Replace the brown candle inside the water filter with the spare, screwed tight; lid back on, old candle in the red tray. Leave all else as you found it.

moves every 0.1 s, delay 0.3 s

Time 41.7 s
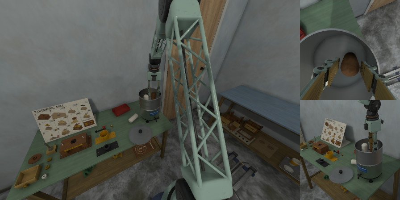C536 R507635463500600500600500495061e522481369

R500500500500534500500
R500501500500541500500
R500501499500543500500
R500500499500543500500
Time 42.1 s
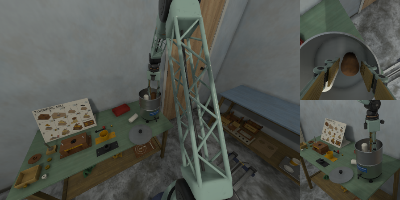C536 R507635463500600500593500465061e522481369

R500500500500542500500
R500500501500542500500
R500501500500543500500
R500501500500543500500
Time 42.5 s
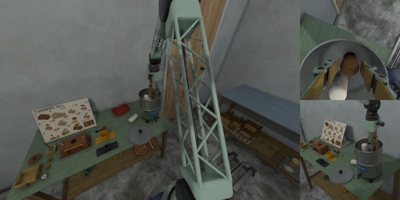C536 R507635463500600500556500417061e522481369

R500501500500538500500
R500500500500530500500
R500500500500519500500
R500500500500508500500
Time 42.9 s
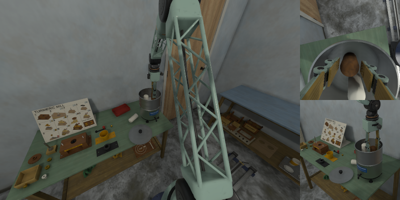C536 R507635463500600500494500400061e522481369

hold
hold
R500499500500500500477
hold
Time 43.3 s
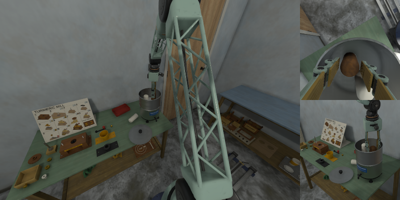C536 R507636463500600500482500402062e522481369

hold
hold
hold
R500500500500494500500
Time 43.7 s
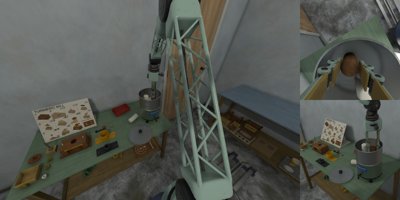C536 R507635463500600500482500402048e522481369

R500500500500484500500
R500499500500473500500
R500499499500464500500
R500499499500459500500
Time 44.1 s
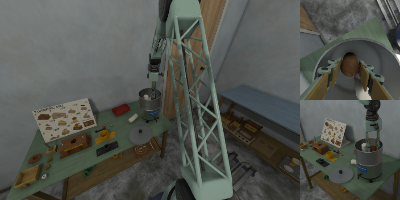C536 R507635463500600500492500400048e522481369

R500498499500457499500
R500498499500458499500
R500498499500458500500
R500498500499457500500
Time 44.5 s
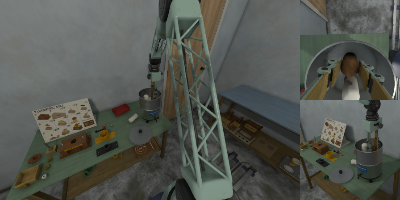C536 R507635463500600500546500411048e522481369

R500498500499457500500
R500498499500458500500
R500498499500463500500
R500499500500471500500
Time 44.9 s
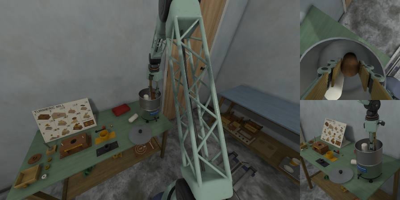C536 R507635463500600500589500454048e522481369

R500500500500483500500
hold
hold
hold
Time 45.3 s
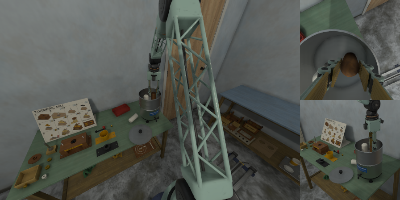C536 R507635463500600500600500495048e522481369

R500496500
R500491500
R500484500
R500478500
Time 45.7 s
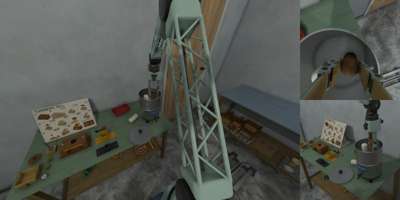C536 R507635463500600500600500495048e522480368

R500470500
R500464500
R496462501
R491463502499501500500
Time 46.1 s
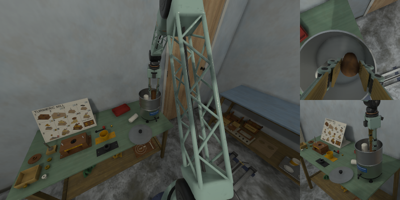C536 R507626463500600500600500495048e523477365

R483465503499504499500
R474468504499506499500
R463471506500509500500
R457474507500511500500
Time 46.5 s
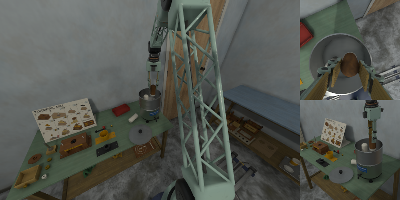C536 R504611464500600500600500492048e522473360

R452477507500513501500
R450481508500514501500
R449486508500514501500
R449491509501513501500
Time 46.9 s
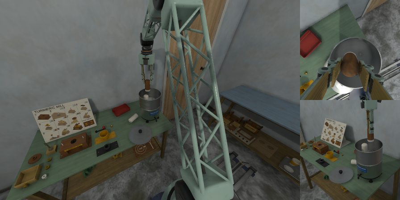C536 R487599466501600500597499477048e514474359

R451501508501513501500
R454510508501513501500
R458521507501513501500
R462529506501513502500
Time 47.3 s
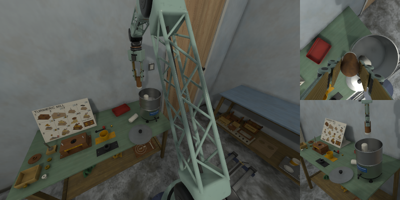C536 R464596470501600500590499456048e503480363

R467537505501513502500
R469541506501513502500
R470543505500513501500
R470543505501513501500
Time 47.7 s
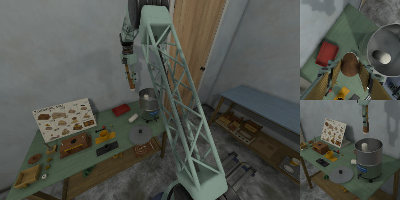C536 R449609473501600500580499440048e494488369

R470544505501513501500
R471544505501513501500
R471544505501513501500
R470543505501513501500
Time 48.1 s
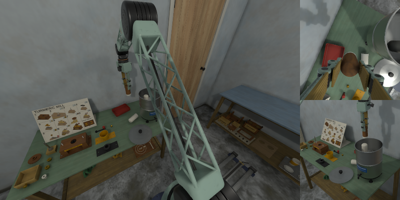C536 R438624474501600499569499427048e485498375

R470543505501513501500
R470544505501513501500
R470543505501513501500
R472542505501513501500
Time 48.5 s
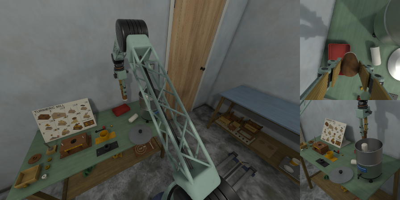C536 R425642476501600499554499416048e476511381

R476539504501511501500
R481535503502508501500
R488527502502505501500
R493520502501503501500
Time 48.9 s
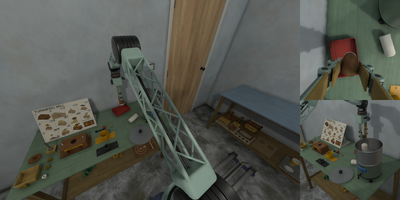C536 R414659478501600499538498407048e467525386

R497512501500502501500
R499507500
hold
hold
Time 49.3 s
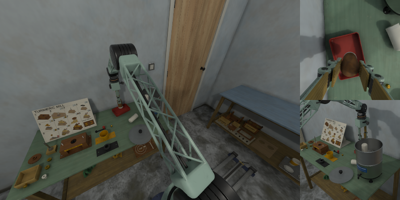C536 R410669479501600500532499405048e464531388

hold
R500503500
R500508500
R500515500
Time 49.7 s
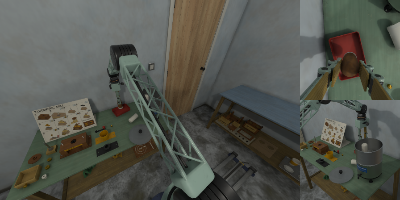C536 R410669479500600500532500405048e464531388

R500520500
R500523500
R500521500
R500516500
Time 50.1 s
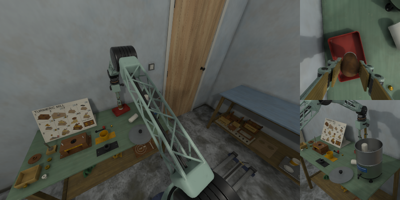C536 R410675479500600500532499405048e463534390

R500511500
R500507500
R500503500
hold
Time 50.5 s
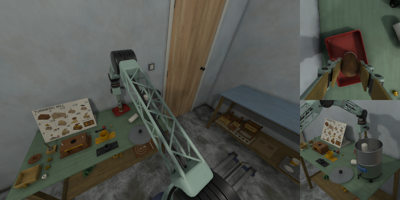C536 R410683479500600500532500405048e462538391

hold
R500501500500500500523
hold
hold
hold
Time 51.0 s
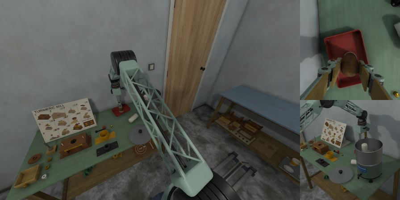C536 R410683479500600500532500405048e462539392

hold
hold
R500498500
R500495500
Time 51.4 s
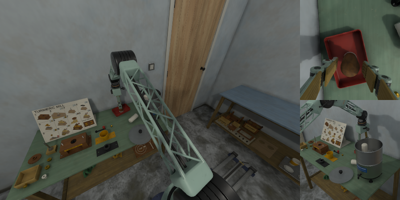C536 R410683479500600500532500405071e462539392

R500488500501500500500
R500481500502500501500
R502473498503499499500
R504468495504499496500
R508469488506498491500
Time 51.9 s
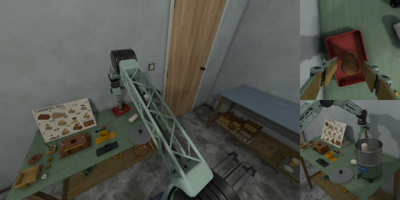C536 R410679479500600501532501405071e463535390

R514475480508497486500
R520486471510495482500
R525497464511493478500
R528507460511491476500
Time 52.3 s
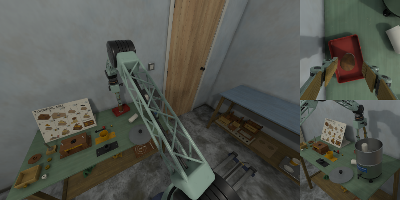C536 R413667474509599510535506407071e461523382

R529515459511489476500
R529520459510487478500
R528523459510485480500
R527525460508484482500
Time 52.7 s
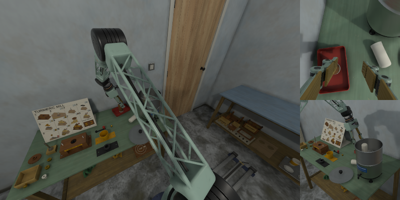C536 R424669459533590527548509413071e452514368

R527524461507483484500
R525523464504484487500
R521519469502487491500
R516515477501490494500
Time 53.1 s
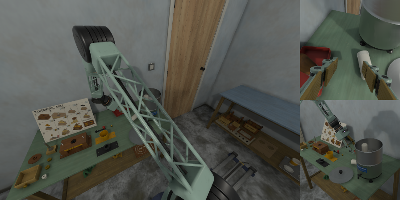C536 R436678443544576548569506428071e443513359

R511511485500494496500
R506506491499497498500
hold
R501501499
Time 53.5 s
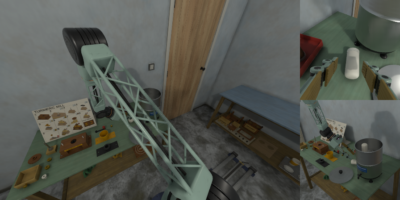C536 R443685433542570558580502440071e438515356

hold
hold
R502506502
R504513505
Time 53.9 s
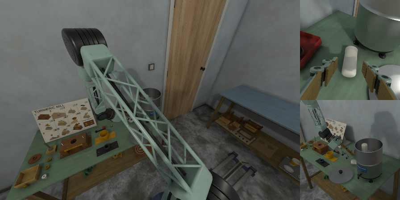C536 R443685432542571557581501441071e438515356

R507523508
R508528510
R508529510500500500500
R506524508
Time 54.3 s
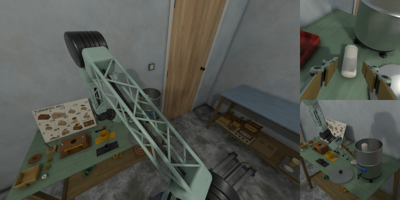C536 R445690434542571557580500440071e438519359

R504515505
R503509503
hold
hold
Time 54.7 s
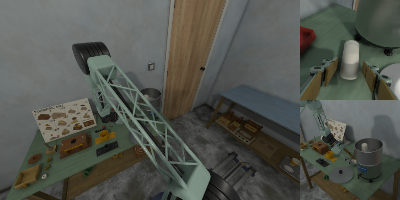C536 R447700437543571556580500440071e436528365

R500500500
hold
R500500500500500500467
hold
hold
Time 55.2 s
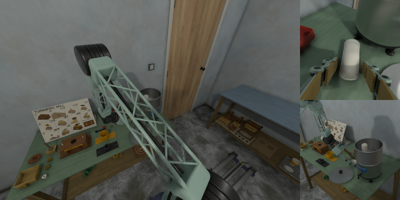C536 R448701438542571557580500440071e436528365

hold
hold
hold
hold
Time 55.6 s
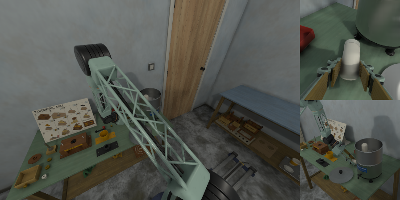C536 R448701438542571557580500440048e436528365

R499496502
R498491503500500499500
R497486503499501496500
R495484501497501492500
R494486499492502488500
R494489496488502485500
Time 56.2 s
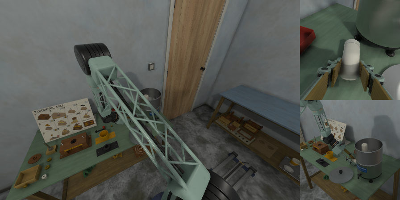C536 R447698438543570556580498440048e437527365

R494492495484503486500
R494493494482505489500
R495493494479506493500
R496493495476505497500
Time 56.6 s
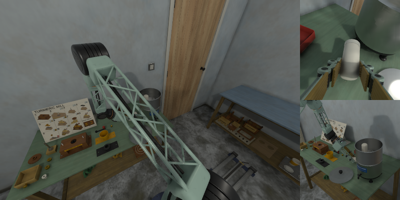C536 R445694437556569546577477440048e434529364

R497492496473505502500
R497492497471505507500
R497491496469505511500
R498489496468504516500
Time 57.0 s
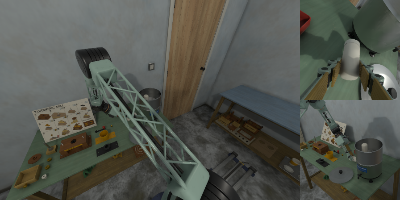C536 R443691435565574519570453446048e438533370

R499488496468503521500
R499488496468502526500
R499489496469501530500
R500493496470501533500
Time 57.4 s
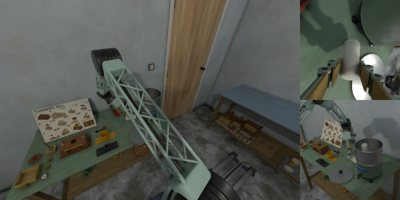C536 R441687433552584481576445465048e452534382

R501497496472501535500
R501504497477502533500
R501509498483502527500
R502510498490502516500
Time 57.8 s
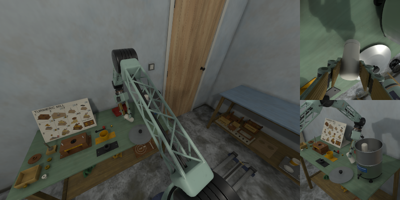C536 R440683431516582446594471485048e471540397

R502509499495501507500
R501505499
hold
hold
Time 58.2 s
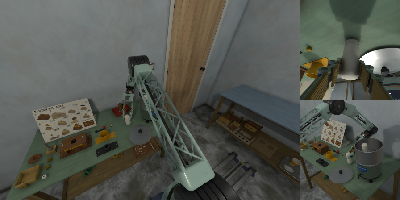C536 R440686430490570429599500486048e482550406

hold
hold
hold
R500501500
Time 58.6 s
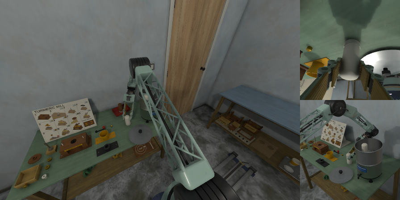C536 R440687430490570429599500486048e482550406

R500502500
R500504500
R500505500
R500505500
R500505500
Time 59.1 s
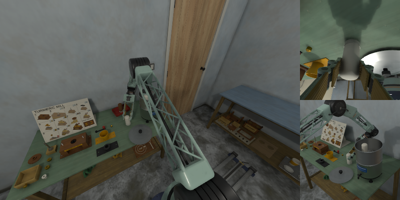C536 R440687430490570429599500486048e482551406

R500499500
hold
hold
hold
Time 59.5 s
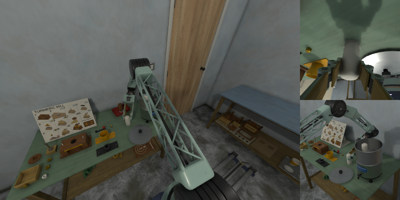C536 R440688430490570429599500486048e482552407

R500500500
hold
R500500500500500500519
hold
hold
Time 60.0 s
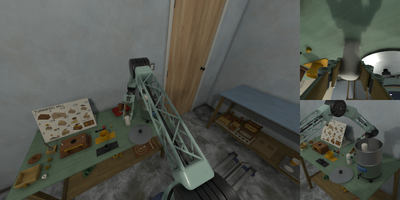C536 R440688430490570429599500486048e482551407

hold
hold
hold
R500500500501500500500
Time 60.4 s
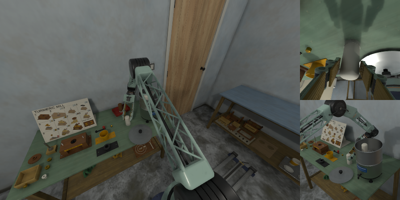C536 R440688430490570429599500486068e482551407

R500500500504500499500
R500499499508500499500
R500497499513500498500
R500496499517500497500
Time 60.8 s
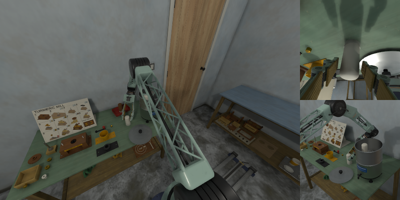C536 R440688430490571430599500486068e481550406

R499495499520500497500
R500495499522500497500
R500495499523500496500
R500495499522499496500
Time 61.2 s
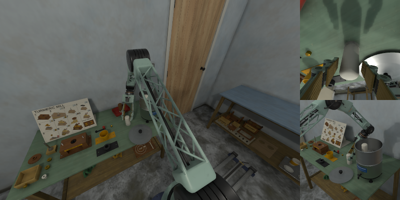C536 R440687429492584446599500486068e480533398

R499496499522499496500
R500496499521500496500
R499496498520500496500
R499496499517499497500
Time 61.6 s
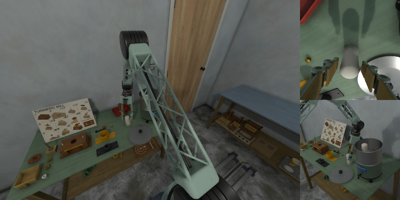C536 R440686429496596474599501486068e478513384

R499497499512499497500
R500498499507500498500
hold
hold
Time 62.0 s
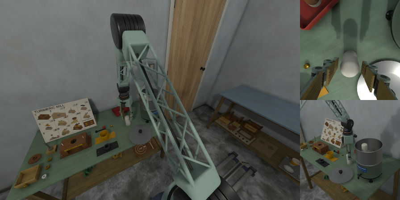C536 R440684428499600497599501486068e474502373

hold
hold
R500500500500500500470
hold
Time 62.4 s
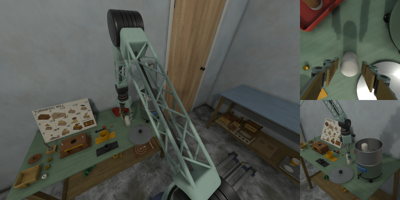C536 R440684428500600500599500486068e474501372

hold
hold
hold
hold
